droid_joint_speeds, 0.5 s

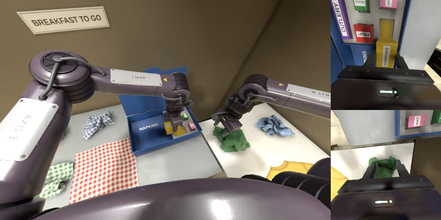R joints 111 78 -121 122 -78 -2 33, 368 -337 141, 0 0 -100, 99 17 0, 57. L joints 102 -6 -111 84 -69 14 99, 425 -94 142, -1 0 -100, -99 -16 1, 52. Torso joints 765. Base. Head -8 52. Camera 130 -14 669, 61 -8 -79, -14 -99 0

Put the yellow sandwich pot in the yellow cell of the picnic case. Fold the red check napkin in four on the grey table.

[0.00, 0.03, 0.00, 0.01, -0.01, -0.01, -0.02, 0.48, -0.16, -0.33, -0.09, -0.46, 0.04, 0.03, -0.06, 0.58, 0.000, 0.000, 0.000, 0.000, 0.00, 0.00]
